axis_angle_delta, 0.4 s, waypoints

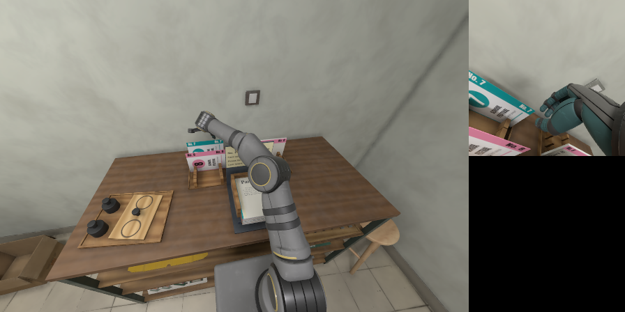R 688 131 243, 21 -7 -97, 93 -29 22, 12, tips 13 27 104, 18 52 105, 3 51 105. Base. Camera 23 145 695, 73 -13 -67, -17 -99 0

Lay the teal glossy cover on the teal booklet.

position: 8.0 5.8 -6.4; rotation: -0.10 -0.69 0.71 23.4; gripper: 1.3; thumb: 0.0 0.0 0.0; index: 0.0 0.1 0.0
base: 0.0 0.0 0.0
